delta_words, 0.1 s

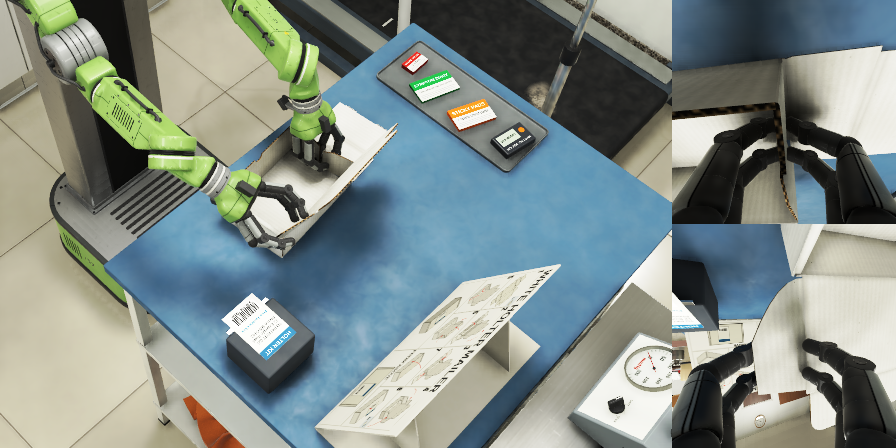R 12 1412 880, 82 51 -25, 38 -15 91, 42, tips 18 -30 147, 18 28 147, -18 29 147, -18 -28 147. L 75 1560 1140, 23 95 -22, 70 -1 71, 0, tips 19 7 140, 18 -6 143, -18 -6 140, -18 8 140. Base. Camera 1581, 6 84 53, 100 -7 0

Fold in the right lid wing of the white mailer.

R right 1 up 3 away 9 tipnear 6 cw 12 tipleft 4 close 2t500502500i500500499m500500500r500500500 L left 4 down 20 away 7 tipaway 1t500487492i500506501m500511494r500487494 B500500500
